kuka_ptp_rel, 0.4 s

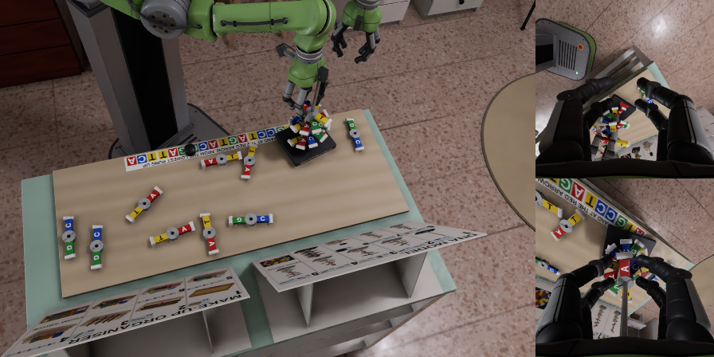R joints -35 10 42 51 132 123 79, 508 80 163, 10 -3 -99, -6 100 -3, 32, tips 18 -24 146, 18 24 147, -18 24 147, -18 -24 147. L joints 13 -17 74 48 134 133 -40, 493 279 192, 1 -5 -100, 93 36 0, 32, tips 18 24 146, 18 -24 146, -18 -24 147, -18 24 147. Torso joints 833. Base. Camera 907 -552 1063, -30 40 -87, 73 69 6

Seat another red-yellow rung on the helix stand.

R: PTP_REL {A1 1.71, A2 -10.04, A3 11.48, A4 4.26, A5 -4.22, A6 8.96, A7 -15.93}
R: GRIP(32.0)
L: PTP_REL {A1 -0.08, A2 -0.16, A3 0.12, A4 0.11, A5 -0.07, A6 0.06, A7 0.03}
L: GRIP(32.1)
